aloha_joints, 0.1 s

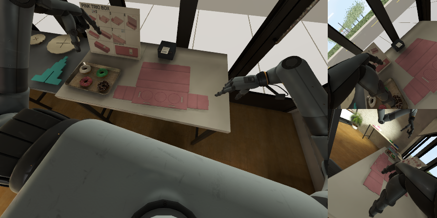R joints 31 56 -27 97 109 -81 -71, 518 -193 121, -3 20 -98, -18 96 20, 71, tips 17 -13 122, 29 105 124, 6 43 77, -13 40 68. L joints -8 62 42 133 73 -98 20, 420 437 349, 0 0 -100, -100 0 0, 71, tips 17 13 122, 29 -105 124, 6 -44 75, -13 -40 67. Torso joints 680. Base. Head 19 64. Camera 109 20 613, 41 14 -90, 32 -95 0
[-0.147, 1.075, 0.736, 2.326, 1.270, -1.713, 0.355, 0.74, 0.017, 0.013, 0.122, 0.029, -0.105, 0.124, 0.006, -0.044, 0.075, -0.013, -0.040, 0.067, 0.541, 0.977, -0.477, 1.685, 1.903, -1.414, -1.240, 0.74, 0.017, -0.013, 0.122, 0.029, 0.105, 0.124, 0.006, 0.043, 0.077, -0.013, 0.040, 0.068, 0.680, 0.000, 0.000, 0.000, 0.329, 1.119]

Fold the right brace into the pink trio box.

[-0.170, 1.055, 0.674, 2.335, 1.204, -1.662, 0.370, 0.61, 0.017, 0.004, 0.124, 0.027, -0.091, 0.125, 0.006, -0.044, 0.076, -0.013, -0.041, 0.067, 0.548, 0.942, -0.500, 1.629, 1.879, -1.410, -1.277, 0.61, 0.017, -0.004, 0.124, 0.028, 0.091, 0.125, 0.006, 0.043, 0.076, -0.013, 0.040, 0.067, 0.680, 0.000, 0.000, 0.000, 0.329, 1.119]
